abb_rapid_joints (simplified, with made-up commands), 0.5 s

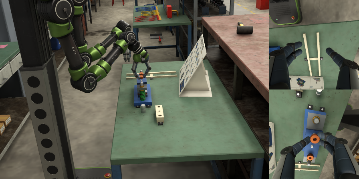R joints -46 8 113 -19 -87 -154, 424 81 154, -3 -2 -100, -97 -25 3, 15, tips 0 -16 145, 12 17 146, -12 15 146. L joints 35 -8 128 -27 -89 -142, 339 462 140, 0 0 -100, 18 98 0, 65, tips 0 42 145, 12 -40 146, -12 -40 146. Torso joints 714. Base. Camera 440 -1569 822, -3 91 -41, 100 1 -6
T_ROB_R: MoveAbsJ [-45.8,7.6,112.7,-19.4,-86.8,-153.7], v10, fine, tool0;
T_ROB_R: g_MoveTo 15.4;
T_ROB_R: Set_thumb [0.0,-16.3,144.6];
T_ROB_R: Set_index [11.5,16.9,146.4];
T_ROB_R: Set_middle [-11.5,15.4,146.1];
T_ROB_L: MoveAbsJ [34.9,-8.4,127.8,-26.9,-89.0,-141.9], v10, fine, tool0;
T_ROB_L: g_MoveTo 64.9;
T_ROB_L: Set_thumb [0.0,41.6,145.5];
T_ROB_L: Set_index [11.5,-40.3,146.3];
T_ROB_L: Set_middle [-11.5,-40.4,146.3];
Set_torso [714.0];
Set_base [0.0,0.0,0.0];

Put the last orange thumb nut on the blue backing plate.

T_ROB_R: MoveAbsJ [-45.7,7.4,112.6,-19.0,-86.4,-153.6], v10, fine, tool0;
T_ROB_R: g_MoveTo 0.9;
T_ROB_R: Set_thumb [0.0,-4.6,139.7];
T_ROB_R: Set_index [11.5,6.1,142.5];
T_ROB_R: Set_middle [-11.5,5.7,142.3];
T_ROB_L: g_MoveTo 65.3;
T_ROB_L: Set_thumb [0.0,42.0,145.5];
T_ROB_L: Set_index [11.5,-40.6,146.4];
T_ROB_L: Set_middle [-11.5,-40.7,146.3];
Set_base [-0.1,0.0,0.0];
